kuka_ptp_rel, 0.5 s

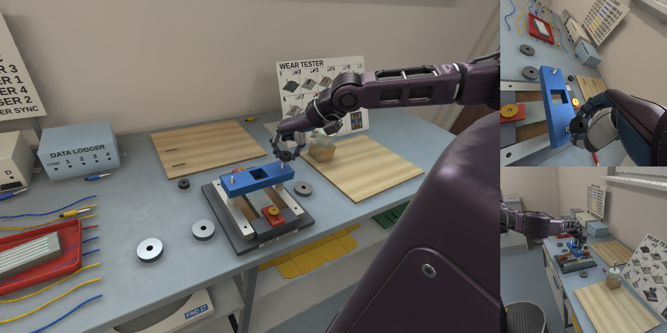R joints 92 60 -108 108 79 -38 11, 500 -179 156, 0 0 -100, 76 65 0, 24, tips 12 20 104, 21 57 105, 5 57 105, -8 35 48, -18 35 43. Torso joints 717. Base. Camera 82 154 514, 69 -39 -61, -44 -90 7

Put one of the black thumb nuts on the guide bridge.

PTP_REL {A1 0.58, A2 -0.49, A3 -1.42, A4 0.06, A5 -0.45, A6 0.94, A7 0.67}
GRIP(9.4)
SET_index({index_x -0.2, index_y -1.0, index_z -0.8})
SET_ring({ring_x 0.1, ring_y 1.3, ring_z -1.3})
SET_torso({t1 1.1})
